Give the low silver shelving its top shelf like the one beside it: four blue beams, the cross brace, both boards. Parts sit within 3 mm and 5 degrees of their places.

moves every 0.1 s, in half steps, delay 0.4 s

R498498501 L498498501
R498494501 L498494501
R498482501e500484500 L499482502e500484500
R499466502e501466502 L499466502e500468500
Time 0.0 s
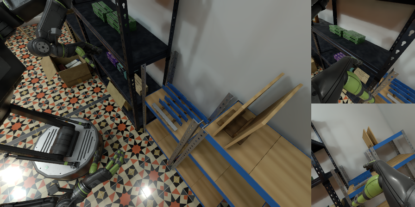C556 R454658291516518597592462492096t515488623i521606624m504606625r487607622l472604602e355637237 L430616397576566499497501400096t515512623i521394624m504394625r487393622l472396602e403554436

R499452502e500456500 L499454502e500456500
R499444502e499454496 L499446502e497452503
R498446501e499454496 L496446501e497452503
R498454501e500456500 L496454501e500458500
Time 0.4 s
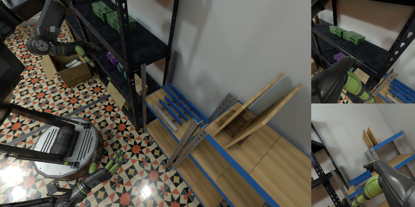C556 R454656291516517597592462492096t515488623i521606624m504606625r487607622l472604602e355636237 L430613397576566499497501400096t515512623i521394624m504394625r487393622l472396602e402553436

R498458501e501458502 L498460501e501460498
R498456501e500458500 L498458501e500458500
R498458501e500460500 L498458501e500458500
R498458501e500460500 L499458502e500460500
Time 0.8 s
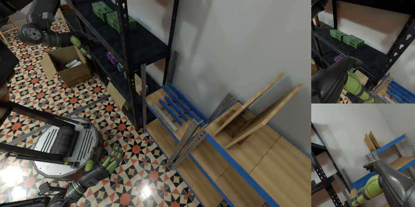C556 R454644291516518597592462492096t515488623i521606624m504606625r487607622l472604602e355625236 L430602397575566499498501400096t515512623i521394624m504394625r487393622l472396602e402543437

R497464503e501462504 L499466502e504464499
R499478502e504472507 L497478503e505476496
hold
L498498501
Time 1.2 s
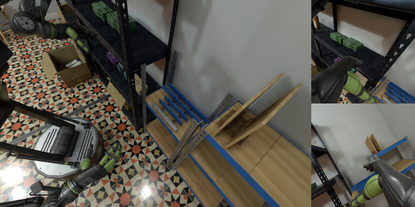C556 R454636291516518597592462492096t515488623i521606624m504606625r487607622l472604602e355616236 L430593397575566499497501400096t515512623i521394624m504394625r487393622l472396602e402533437

R496496501
hold
hold
R487520514487506504500 L491528507493494510500t500496501i500505501m500505500r500505500l500503502e501506502
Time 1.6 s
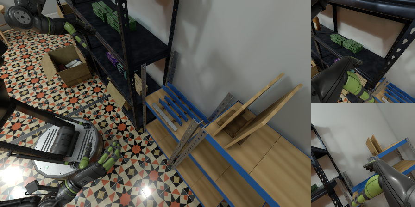C556 R455632291516518597592462492096t515488623i521606624m504606625r487607622l472604602e356610237 L430590397575566499497501400096t515512623i521394624m504394625r487393622l472396602e403528436

R477546529473510506500 L487564514484486523500e500522515
R463566538460514507500 L483592519479478535500t500496501i500507501m500505500r500505500l500503502
R451578541451518510500 L479608521474474541500t500494500i500505500m500505500r500505500l500504502
R440578538446518509500 L470614519471472544500t500494500i500505500m500505500r500505500
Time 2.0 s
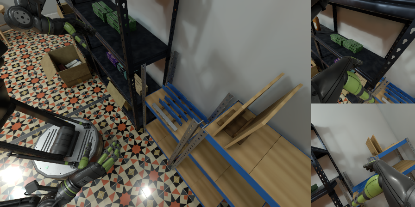C556 R454633291516519597592462492096t515488623i521606624m504606625r487607622l472604602e355611237 L430590397575566498498500400096t515512623i521395624m504394625r487393622l472396602e403528436

R435570529446518507500 L463612515470472542500t500495500i500504500m500505500r500505500l500503501
R431560520447516505500 L454608507468472540500t500495500i500504500m500505500r500505500e484560532
R425552513447516503500 L446606501468472540500t500494500i500504500m500505500r500505500e482558530
R419540507446518501500 L439598497467470538500t500495500i500504500m500505500r500505500l501510503e478558531
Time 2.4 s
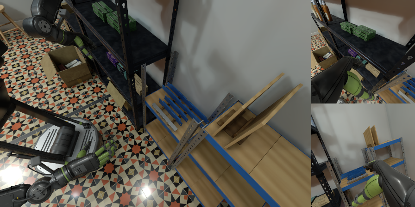C556 R446650299524549583594466492096t515488623i521606624m504606625r487607622l472604602e347610234 L425613401555583497517485403087t515504624i521404626m504401625r488401622l472401605e403537441

R415528501446518501500e471496494 L435590491467468537500t500495500i500504500m500505500r500505500l501515503
R409516495447520503500e470500496 L431584484468466534500t500495500i500504500m500505500r500505500
R407504487449522502500e462506507 L427576477468464534500t500495500i500504500m500505500r500505500l500508501
R415496485457520504500 L427566471468464532500t500495500i500504500m500505500r500505500l500507501
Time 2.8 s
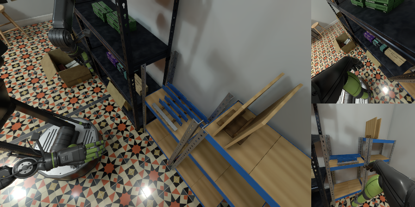C556 R430663302531578554594466494096t515488623i521606624m504606625r487607622l472604602e339608231 L414638401529595485545473415074t515498624i521409626m504408625r488408622l472403606e399551449

R431492484468516503500 L428558466467462530500t500495500i500505500m500505500r500505500
R451492487476512503500 L431548462468458528500t500495500i500505500m500505500r500505500l500504500
R466492491484510502500 L434540457470456527500t500496500i500505500m500505500r500505500l500503500
R480496495492506502500 L439530453472456527500t500496500i500505500m500505500r500505500l500503500
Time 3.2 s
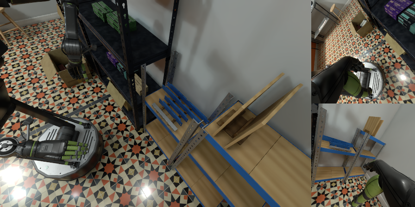C556 R411666299536592515593465493096t515488623i521606624m504606625r487607622l472604602e331608231 L398656396511594467573470438063t515492624i521414625m504414625r488414621l473419609e394564455

R491498496496502501500 L444522449472456527500t500496500i500505500m500505500r500505500l500504500
L452514449474454524500t500496500i500505500m500505500r500505500l500504500
L458508448476452524500t500496500i500505500m500505500r500505500l500504500
L462502446478452525500t500496500i500505500m500505500r500505500l500505500
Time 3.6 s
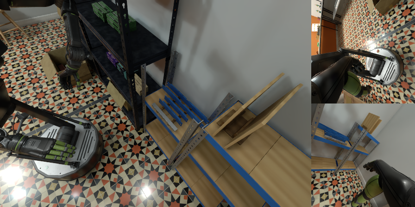C556 R401665296534594497593466490096t515488623i521606624m504606625r487607622l472604602e324610234 L383666387505586449593477472051t515486624i521420626m504421625r488420622l473425610e386574459

L471496448480452526500t500496500i500505500m500505500r500505500l500505500
L477490448480450526500t500496500i500506500m500505500r500505500l500505500
L482488451482450526500t500496500i500506500m500505500r500505500l500506500
L489484455484452525500t500495500i500506500m500505500r500505500l500506500
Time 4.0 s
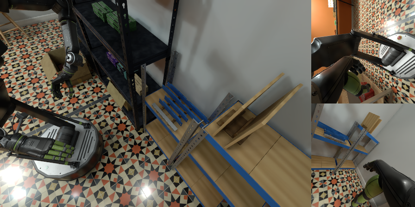C556 R400665295534594496594466490096t515488623i521606624m504606625r487607622l472604602e324610234 L373669375511577437599494510040t515481624i521427626m504427625r488427622l473430610e379583461

L494482458485452527500t500495500i500506500m500505500r500505500l500506500
L499480461485450529500t500495500i500506500m500505500r500505500l500506500
L502478462485450529500t499495500i500506500m500505500r500505500l500506500
L505478467486452531500t499495500i500506500m500505500r500505500l500505500
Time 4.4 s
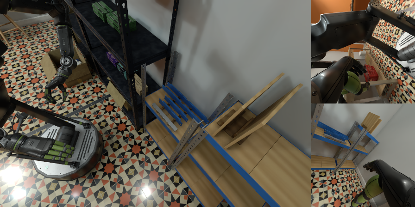C556 R400665295534594496594466490096t515488623i521606624m504606625r487607622l472604602e324610234 L369668364521571433588517545028t515477624i521434626m504433625r488433622l473437610e370589463

L507478475488454532500t500495500i500506500m500505500r500505500
L510478478488454532500t500495500i500506500m500505500r500505500
L512480482489454534500t500495500i500505500m500505500r500505500
L513480488490454536500t500495500i500504499m500505500r500505500
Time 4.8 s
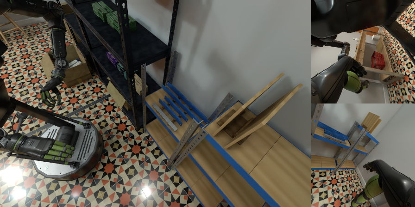C556 R400665295534594496593466490096t515488623i521606624m504606625r487607622l472604602e324610234 L369664356530571436559539571015t515470624i521442626m504440625r488440622l472445610e360596464

L512480492490454536500t500494500m500504500r500504500
L512482499490456536500t500494500
L511484503488458537500
L510484505488458539500t501488496i500506498m500504498
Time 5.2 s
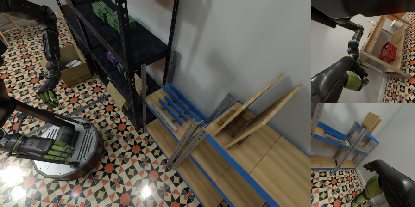C556 R400665295534594496593466490096t515488623i521606624m504606625r487607622l472604602e324610234 L372660352532575442519555581002t515464625i521448626m504446626r488446622l472447610e347601463

L510484507489458541500t503474488i499515494m500507496
L508484512489458541500t502482492i499511495m500505497
L504484515489460541500t501493497i497506498m500501499
L501486518489460541500t501502500i497501499m501500500
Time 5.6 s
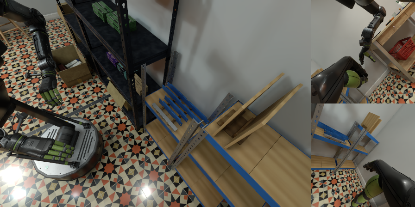C556 R400665295534594496593466490096t515488623i521606624m504606625r487607622l472604602e324610234 L374656352528579445476561575000t515459625i521448626m504449626r488449622l472447610e331604461

L500486521489462541500t501501500i499502499
L499488519489468534500m500501500
L501490516491474526500m499500500
L501494510495482518500
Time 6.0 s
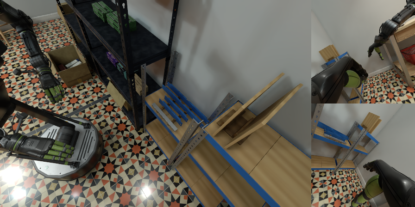C556 R400665295534594496593466490096t515488623i521606624m504606625r487607622l472604602e324610234 L375653355519582446436552557000t514456623i522449626m504450625r488449622l472447610e314605456

L502496506498490513500
L503498503498494507500
L502498501499496502500t501499499m501501500
hold
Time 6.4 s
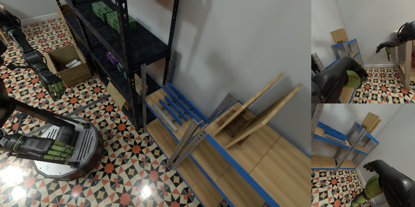C556 R400665295534594496593466490096t515488623i521606624m504606625r487607622l472604602e324610234 L374651359512582443415538536000t514457623i522449625m504450625r488449622l472447610e300603450

Li500502500
hold
hold
hold
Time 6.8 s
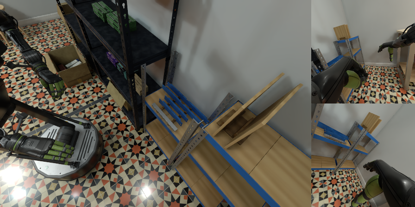C556 R400665295534594496593466490096t515488623i521606624m504606625r487607622l472604602e324610234 L374650359511581443412534532000t514458623i522449625m504450625r488449622l472447610e297603448

hold
L502498501
L504498501
hold
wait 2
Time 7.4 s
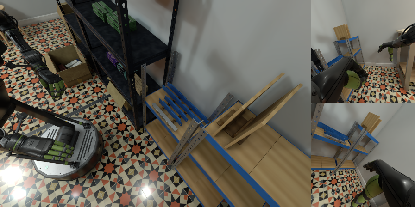C556 R400665295534594496593466490096t515488623i521606624m504606625r487607622l472604602e324610234 L374650359511581443412534532000t514458623i522450626m504451625r488449622l472447610e297603448

B502499503
B508496511
B518491522
R506502498 B527487533
B536484544
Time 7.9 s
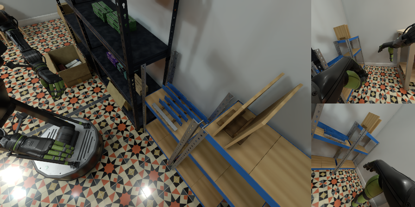C556 R400665295534594496593466490096t515488623i521606624m504606625r487607622l472604602e324610234 L374650359511581443412534532000t514458623i522450626m504451625r488449622l472447610e298603448

B544481554
B550478562
B555476568
B558475572
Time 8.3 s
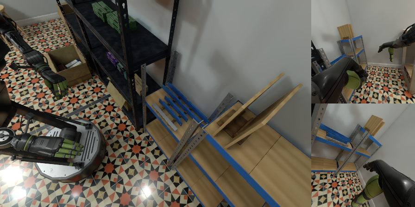C556 R412665297534594499594466498096t515488623i521606624m504606625r487607622l472604602e338610231 L382650359515581444409534525000t514458623i522450626m504451625r488449622l472447610e299603443

B561474575
B561474576
B561474575
B558475572
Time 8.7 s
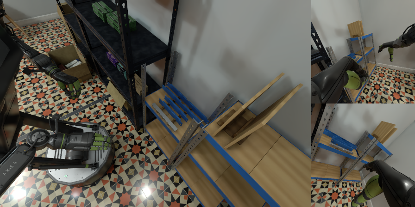C556 R443665305534594506593466516096t515488623i521606624m504606625r487607622l472604602e380610226 L401650359526581448406534507000t514458623i522450626m504451625r488449622l472447610e303603427

B554477568
B549479561
B543481553
B535484544
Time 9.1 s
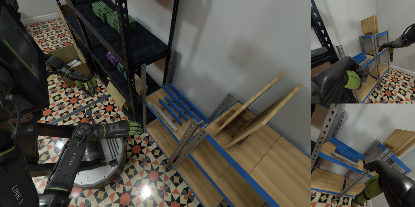C556 R476665322531594513587466537096t515488623i521606624m504606625r487607622l472604602e433610230 L423650365537581455407534485000t514458623i522450626m504451625r488449622l472447610e311603409

B527488534
B518492522
B508496511
hold
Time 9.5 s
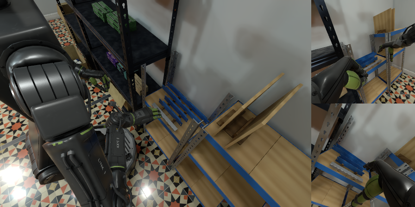C556 R499665341528594518579466552096t515488623i521606624m504606625r487607622l472604602e474610243 L439650374544581462411534469000t514458623i522450626m504451625r488449622l472447610e321603396

hold
hold
hold
hold
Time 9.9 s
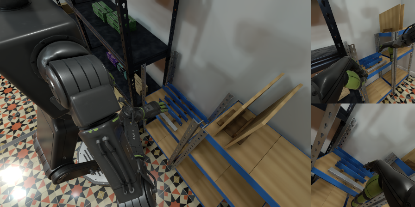C556 R505665348527594520576466556096t515488623i521606624m504606625r487607622l472604602e490610251 L444650377546582465413534464000t514458623i522450626m504451625r488449622l472447610e326603391

hold
hold
hold
hold
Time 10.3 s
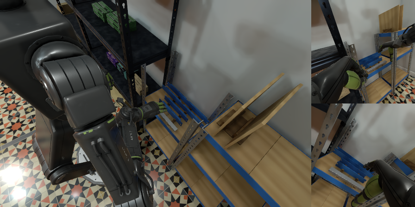C556 R504665347528594520575466556096t515488623i521606624m504606625r487607622l472604602e490610251 L442650377547581465413534464000t514458623i522450626m504451625r488449622l472447610e326603391

Rm500497500
Ri498500500m500480498r500487501l500497502
Ri496500500m500453483r500460494l502476507
Ri495500500m502445459r502440468l506444494
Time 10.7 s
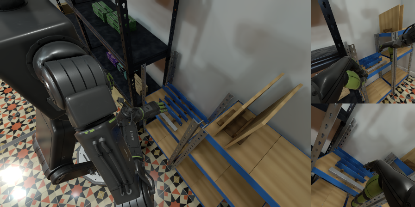C556 R505665347528594520575466556096t515488623i521606624m504606625r487607622l472604602e490610251 L443650377546581465413534464000t514458623i522450626m504451625r488449622l472447610e326603391

Rm503463455r503451451l507441465
Ri498500500m502487469r502478455l504465454
Rr501496477l501493469
Rl500501487
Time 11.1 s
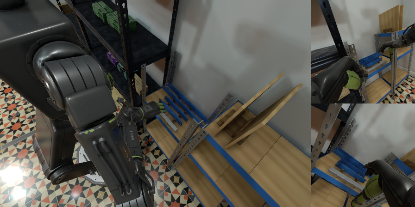C556 R505665347528594520575466556084t515488623i518605624m504568615r487575619l473587609e490610251 L443650377546581465413534464000t514458623i522450626m504451625r488449622l472447610e326603391

R502500501t500502501i500498501r500500497l501501495
R516510512497500503500t500512501i500489501
R537524529493500506500i500488501
R557540546493500510500t500513501i500487500l500500499
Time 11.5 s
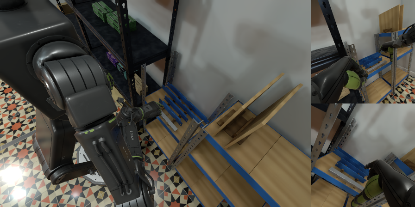C556 R504665347528594520575466556072t515488623i515605624m506544575r490540568l478539564e490610251 L443650377546581465413534464000t514458623i522450626m504451625r488449622l472447610e326603391

R573552558490500515500i500488500
R580556562488500516500t500506499i500487500e544522573
R581556564488500516500t500509499i500487500e545518579
R570548557489500513500t500510500i500488500e535512571
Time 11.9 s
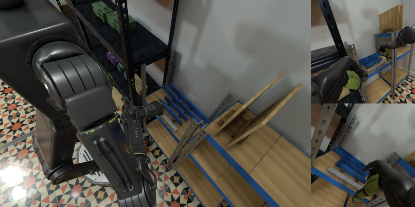C556 R510669351525595517577470557054t515499626i515593625m506544575r490540566l479539560e491612253 L443650377546581465413534464000t514458623i522450626m504451625r488449622l472447610e326603391

R557536546493500510500t500510500i500490500
R540526532496500507500t500510500i500495500
R526520520497500505500t500510500i500497500
R515512510497500503500t500500499i500497500
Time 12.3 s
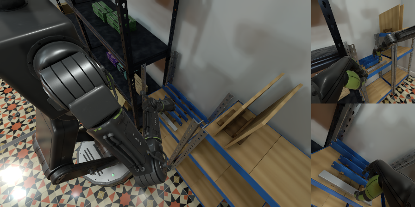C556 R526682364513599509579484559036t515509624i515577625m506544575r490540566l479539560e500617269 L443650377546581465413534464000t514458623i522450626m504451625r488449622l472447610e326603391

R508504506t501512497i502484496m500500498r500501499l500500499
Rt500502500i500499500m500499500r500501500l501500500
Rt501515497i501489496m500500498r500501499l500500499
R500498500t499498501i498508502m500500501r500500501l500500501
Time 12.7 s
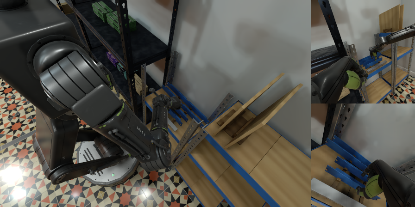C556 R534687370508600505580491559020t515521625i516569625m506544575r490540566l479539560e504618279 L443650377546581465413534464000t514458623i522450626m504451625r488449622l472447610e326603391

Rt499497501
hold
R499518498 Li499502499
R499542496500498500500
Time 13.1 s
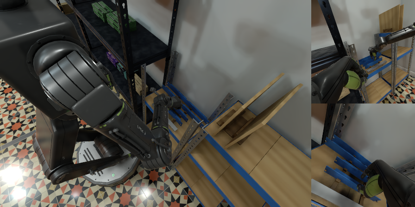C556 R535688371507600504580491559005t516531623i516559623m506544573r490541565l479539559e504618281 L443650377546581465413534464000t514458623i522450626m504451625r488449622l472447610e326603391

R498550499
R498540501
R500524500
R502512499
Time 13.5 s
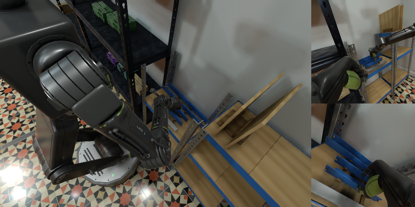C556 R535691371507600504580491560016t515525624i515568626m506544574r490540566l478539560e504619281 L443650377546581465413534464000t514458623i522450626m504451625r488449622l472447610e326603391

R500506500
hold
hold
hold
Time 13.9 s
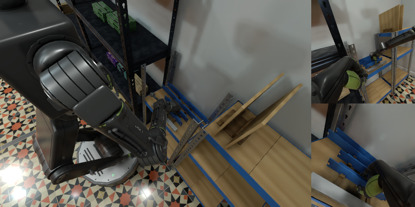C556 R535698370507600504579492560016t515525624i515568626m506544574r490540566l478539560e501621284 L443650377546581465413534464000t514458623i521449625m504451625r488449622l472447610e326603391

hold
R502498499
hold
Li500501500
R500498500
Li500502499
hold
Rt500505500i500494500
R500498500495500505500
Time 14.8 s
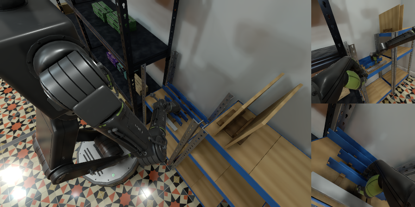C556 R535699370507600505579491560016t515525624i515568626m506544574r490540566l478539560e501621284 L443650377546581465413534464000t514458623i521449626m504451625r488449622l472447610e326603391

R500498500491500511500t500505500i500493500
R502496501490500515500t500504500i501493500
R502496501487500518500t500504500i501493500
R501498502485500519500t500499500i501493500
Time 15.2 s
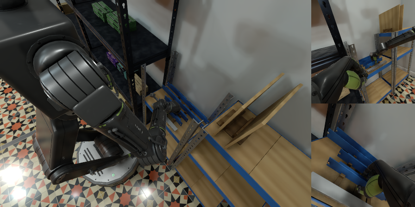C556 R535699370507600505579491560014t515526624i515567626m506544574r490540566l478539560e501621284 L443650377546581465413534464000t514458623i522449625m504451625r488449622l472447610e326603391

R501498502483500521500i501493500e529484527
R501496502483500521500t500503499i500496498
R502496501483500521500t501510498i501492497m500500498r500500498l501500498
R500498500487500518500t501512498i502491496m500500497r500500497l501500497
